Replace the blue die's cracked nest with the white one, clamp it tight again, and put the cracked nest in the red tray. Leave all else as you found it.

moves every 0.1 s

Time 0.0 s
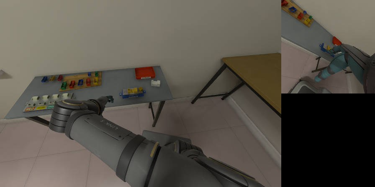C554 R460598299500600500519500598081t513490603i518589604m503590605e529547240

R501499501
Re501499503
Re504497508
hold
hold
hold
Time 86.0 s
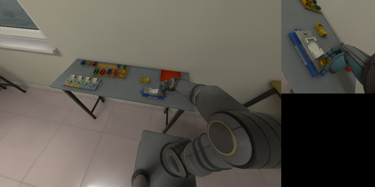C554 R538631352500600500492500600022t509522604i520556605m505557605e545544259

R501500500500533500500t507520494m500489496
R502500501500537500500t509522493i498490497m500487495
R503499501501540500500t510522493
R503499501501541500500t511521493
R502499500500541500500t513522493
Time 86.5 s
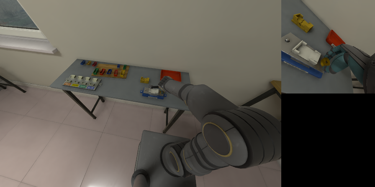C554 R538631352500600500543500590021t506523604i520555605m507557605e543544261

R502499500500540500500
R503499500500538500500t516522492m498486494
R503499499500535500500e487505520
R503500499499526500500t518523492m497485494
hold
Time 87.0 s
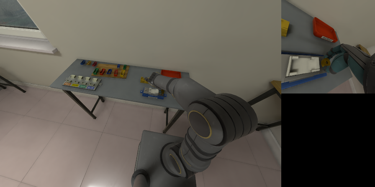C554 R538631353500600501582500558020t505523603i520553604m507558606e539546269

R504499497
Rt519523492i498494498
hold
Rt514520494i498495498m498486495
Rt507508498i499498499m499494498
Rt499500500i500501500m500501500
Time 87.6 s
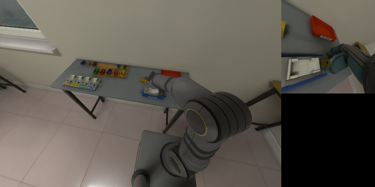C554 R538631353500600500583500555020t505523603i520553604m506558606e538546270

Rt500499500m500501500
Rt500498500i500502500m500501500
Rt501498500i499503500m500502500
Rt501495500i499505500m500504500
Rt504493500i500510500m499506499
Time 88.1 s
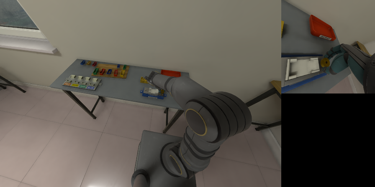C554 R538631353500600500584500554028t505519603i521556604m506562606e538546270

R502500499500501500500t506495501i499511501m499503500
Ri499506501m499501500
Rt504499501i499501501
R501495500
R500488500t502499500i500500499m500501500
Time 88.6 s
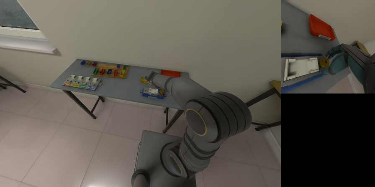C554 R538631352500600500585500553039t512514605i520565606m505565606e538546270

R495478506500496500500t501493500i500506500m500506500
R489471515500491500500t501492500i500508500m500508500
R481475525500484500500
R476484532500480500500
R472494537500477500500
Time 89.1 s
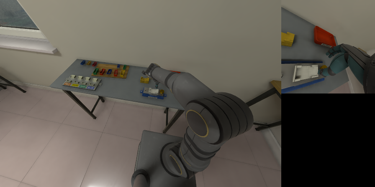C554 R532621359500600500576500565054t513506605i520572606m505573606e538546271

R470498538500476500500
R470499538500476501500
R470499537500476501500
R471499538500476501500
R471500538501476500500
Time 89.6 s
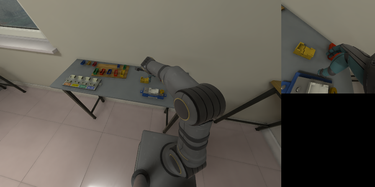C554 R519621376500600499548501588054t513506605i520572605m505573606e534550281

R472505537501476500500
R473511534501478501500
R480517525500483501500
R489518515
R497514506
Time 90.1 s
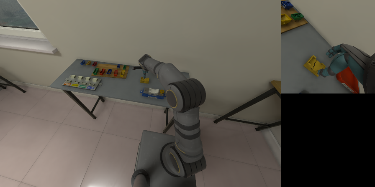C554 R509625389500600499521501598054t513506605i520573605m505573606e532557291

R499507501501499500500
hold
Rt500502500i500499500m500498500
Rt500505500i500498500m500498499
Rt500501500i500499500
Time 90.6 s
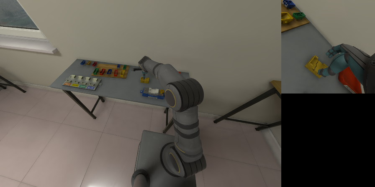C554 R509627389500600500520500598052t513508605i520572605m505572605e532557292

Ri500499500
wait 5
R501499500
hold
hold
R502506499
R502513498
R502522497
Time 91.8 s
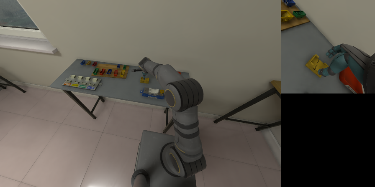C554 R509630389500600500520500598051t513508605i520571605m505571605e532557292

R501526498
R501524499
R500518500
R500510500
hold
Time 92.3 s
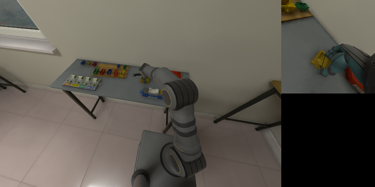C554 R509638388500600500520500598051t513508605i520571605m505571605e530559294

R501500500
Rt500502500i500498500m500498501
Rt500504500i500495500m500495501
Rt500504500m500495500
Rt500504500i500495500m500495500
Rt500504500i500495500m500495500
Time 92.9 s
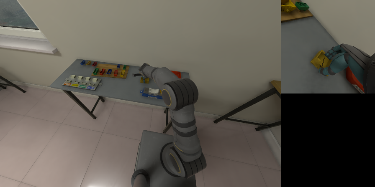C554 R509638388500600500520500598042t513511605i520566606m505566605e530559294

Rt500504500i500495500m500495500
Rt500504500i500495500m500495500
Rt500504500i500494500m500495500
Rt499500500i500494500m500499500
Rt500505499i500498499m500498499
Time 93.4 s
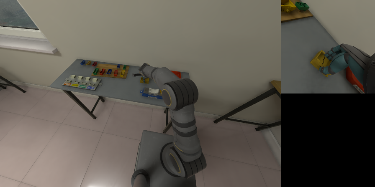C554 R509638388500600500520500598034t513514605i520560606m505560606e530559294

Rt501511498i500497499m500496498
Rt502516497i499496499m500494498
Ri499494498
Rt501515497i499492498m500493498
hold
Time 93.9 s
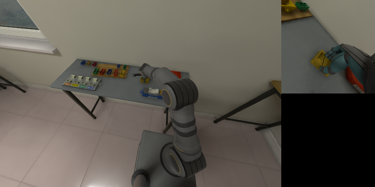C554 R509638388500600500520500598032t513516604i520560605m506560605e530559294

hold
R501493500
R501484500
R501468500
R504457500
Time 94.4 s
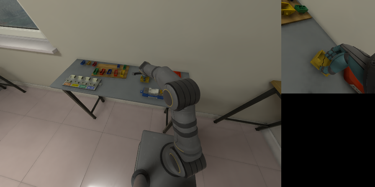C554 R509634388500600500520500598032t513516604i520560605m506560605e531558293

R519457503
R538465507
R556479510
R564488511
R567494511
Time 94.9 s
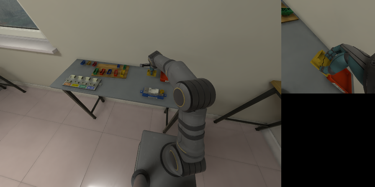C554 R525620391500600500520500598032t513516604i520560605m506560605e538555290

R567496511
R567497512
R567497512
R563500511
R556505509
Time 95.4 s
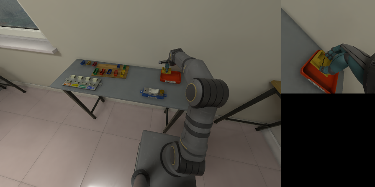C554 R553619396500600500520500598032t513516604i520560605m506560605e549557293

R539511506
R521514503
R507511501
hold
hold
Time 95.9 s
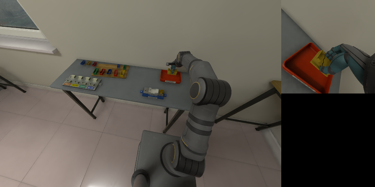C554 R564624398500600500520500598032t513516604i520560605m506560605e553559295

hold
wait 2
R500504498
R500510496
R500520496
R500527498
